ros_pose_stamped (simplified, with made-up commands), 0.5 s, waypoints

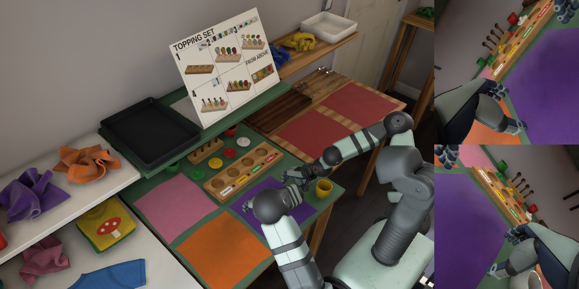R 479 -219 55, 0 0 -100, 100 0 0, 63, tips 13 1 105, 18 77 105, 3 78 105, -10 78 102. L 479 -17 55, 0 0 -100, -100 0 0, 63, tips 12 -1 104, 18 -77 106, 4 -77 105, -10 -78 102. Base. Camera -8 626 1165, 54 -49 -69, -68 -73 -1
right_pose: {position: {x: 0.4791, y: -0.2190, z: 0.0554}, orientation: {x: -0.707, y: -0.707, z: 0.001, w: 0.001}}
right_gripper: {position: 0.0634}
right_thumb: {thumb_x: 0.0125, thumb_y: 0.0014, thumb_z: 0.1047}
right_index: {index_x: 0.0177, index_y: 0.0772, index_z: 0.1051}
right_middle: {middle_x: 0.0035, middle_y: 0.0776, middle_z: 0.1053}
right_ring: {ring_x: -0.0103, ring_y: 0.0784, ring_z: 0.1021}
left_pose: {position: {x: 0.4793, y: -0.0170, z: 0.0546}, orientation: {x: 0.707, y: -0.707, z: -0.001, w: 0.000}}
left_gripper: {position: 0.0633}
left_thumb: {thumb_x: 0.0125, thumb_y: -0.0015, thumb_z: 0.1044}
left_index: {index_x: 0.0176, index_y: -0.0773, index_z: 0.1055}
left_middle: {middle_x: 0.0035, middle_y: -0.0774, middle_z: 0.1052}
left_ring: {ring_x: -0.0103, ring_y: -0.0781, ring_z: 0.1020}
base: {forward: 0.0000, left: 0.0000, turn_left: 0.000}

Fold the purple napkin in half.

right_pose: {position: {x: 0.4763, y: -0.2198, z: 0.0128}, orientation: {x: -0.710, y: -0.704, z: 0.000, w: 0.002}}
right_gripper: {position: 0.0637}
right_thumb: {thumb_x: 0.0127, thumb_y: 0.0011, thumb_z: 0.1046}
right_index: {index_x: 0.0176, index_y: 0.0774, index_z: 0.1050}
right_middle: {middle_x: 0.0035, middle_y: 0.0778, middle_z: 0.1053}
right_ring: {ring_x: -0.0104, ring_y: 0.0782, ring_z: 0.1022}
left_pose: {position: {x: 0.4779, y: -0.0153, z: 0.0113}, orientation: {x: 0.707, y: -0.707, z: -0.002, w: 0.000}}
left_thumb: {thumb_x: 0.0126, thumb_y: -0.0012, thumb_z: 0.1043}
left_index: {index_x: 0.0176, index_y: -0.0775, index_z: 0.1055}
left_middle: {middle_x: 0.0036, middle_y: -0.0772, middle_z: 0.1052}
left_ring: {ring_x: -0.0104, ring_y: -0.0784, ring_z: 0.1021}
